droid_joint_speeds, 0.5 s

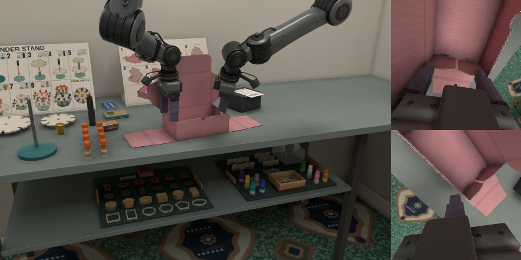R joints 14 30 -89 100 14 -71 20, 246 -66 109, 33 -3 -95, 77 -57 28, 0. L joints 8 15 -39 78 -47 -68 -8, 344 97 83, 1 0 -100, -100 3 -1, 85. Torso joints 704. Base. Camera -798 576 522, 82 -42 -38, -45 -89 1

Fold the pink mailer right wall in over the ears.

[-0.68, 0.00, 1.70, -0.01, -1.82, 0.12, 1.24, 1.00, 0.00, 0.00, 0.00, 0.00, 0.00, 0.00, 0.00, 0.09, 0.000, 0.000, 0.000, 0.000]
